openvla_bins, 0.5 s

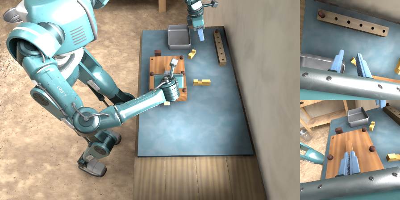R 74 -109 1204, 3 -37 93, 100 -3 -4, 3. L 236 -299 1336, 30 61 73, -1 77 -64, 32. Base. Camera 1756, -5 -63 -77

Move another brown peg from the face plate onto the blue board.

128 128 128 128 128 128 15 62 187 88 129 128 128 75 128 128 128
